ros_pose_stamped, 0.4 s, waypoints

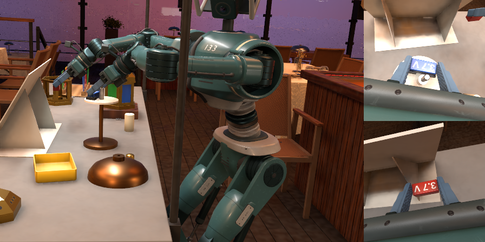R 524 -427 176, 72 -17 -67, -23 -97 0, 51. L 442 -158 195, 57 -47 -67, -63 -78 1, 51. Base. Camera 816 1340 485, -42 -88 -24, -91 41 6
right_pose: {position: {x: 0.5238, y: -0.4270, z: 0.1759}, orientation: {x: 0.908, y: -0.104, z: 0.403, w: 0.048}}
right_gripper: {position: 0.0508}
left_pose: {position: {x: 0.4416, y: -0.1583, z: 0.1953}, orientation: {x: 0.863, y: -0.304, z: 0.380, w: 0.137}}
left_gripper: {position: 0.0508}
base: {forward: 0.0000, left: 0.0000, turn_left: 0.000}

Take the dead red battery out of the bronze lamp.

right_pose: {position: {x: 0.5237, y: -0.4269, z: 0.1763}, orientation: {x: 0.908, y: -0.104, z: 0.403, w: 0.048}}
right_gripper: {position: 0.0408}
left_pose: {position: {x: 0.4413, y: -0.1582, z: 0.1943}, orientation: {x: 0.863, y: -0.304, z: 0.379, w: 0.137}}
left_gripper: {position: 0.0658}
base: {forward: 0.0000, left: 0.0002, turn_left: 0.000}
